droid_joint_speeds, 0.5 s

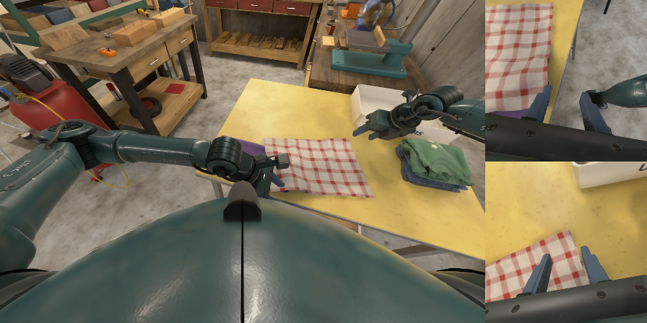R joints 72 76 -84 97 -104 55 37, 514 -426 912, 43 4 -90, -18 -98 -13, 47. L joints 68 23 -92 121 -118 52 -8, 294 -97 908, -2 -63 -77, -96 24 -17, 45. Torso joints 407. Base. Head 0 54. Camera 102 0 1325, 58 0 -81, 0 -100 0

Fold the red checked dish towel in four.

[0.05, -0.12, -0.02, -0.18, 0.01, 0.01, -0.29, 0.57, 0.00, 0.00, 0.00, 0.00, 0.00, 0.00, 0.00, 0.59, 0.001, 0.000, 0.000, 0.000, 0.00, 0.00]
